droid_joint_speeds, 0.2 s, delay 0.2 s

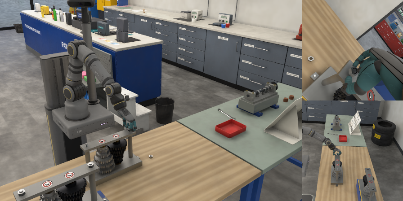R joints -20 7 -8 118 -9 18 14, 493 97 1006, -1 0 -100, 99 10 -1, 16, tips 14 20 90, 14 60 91, 6 37 62. Torso joints 573. Base. Camera 1565 -546 1733, -74 53 -41, 59 81 0

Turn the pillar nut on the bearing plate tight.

[1.22, 0.44, 0.96, -0.48, 0.91, 0.96, -2.56, 0.79, 0.000, 0.000, 0.000, 0.000, 0.000, 0.000, 0.000, 0.000, 0.000, -0.003, 0.000, 0.000, 0.00]
